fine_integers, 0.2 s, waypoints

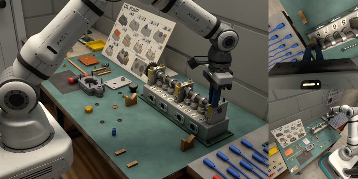R 611 -236 150, 0 0 -100, 36 93 0, 12. Base. Camera -135 -857 709, 50 72 -48, 83 -56 1
61100,-23624,15016,-5710,-30865,-35,1221,0,0,0

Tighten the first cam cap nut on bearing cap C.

61209,-23647,14996,-13633,-28280,-43,621,11,1,0
